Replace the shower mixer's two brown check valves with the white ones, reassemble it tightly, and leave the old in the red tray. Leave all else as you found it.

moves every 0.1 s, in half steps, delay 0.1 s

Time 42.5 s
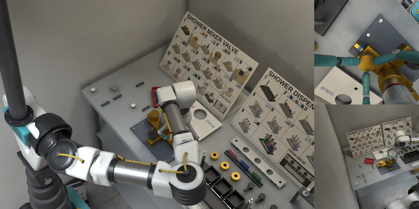C552 R535839471500600501425500566023t500482668i515509668m484508667e531755380

R508500486500534500500t500505500i495498500m505498500
R508500488t500505500i495497500m505497500
R507500491t500505500i496497500m504498500
R503502493t500505500i496497500m504497500
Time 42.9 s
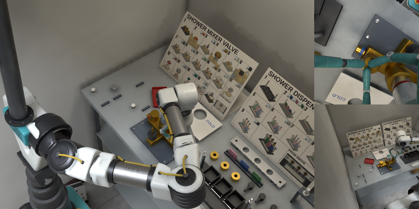C552 R536839469500600501437500578003t500492668i507504668m493504668e530756378

R499504496t500505500i495497500m504497500
R498506498t500503498i497498498m503498498
R496508501t500509494i489494493m511494493
R496510501t500517488i480489485m519489485
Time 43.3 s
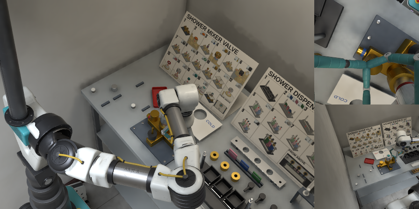C552 R537840469500600501437500578000t500495667i505503668m495503667e530756377

R496510501t500521484i476486480m524486481
Rt500520485i476486481
Rt500519486
hold
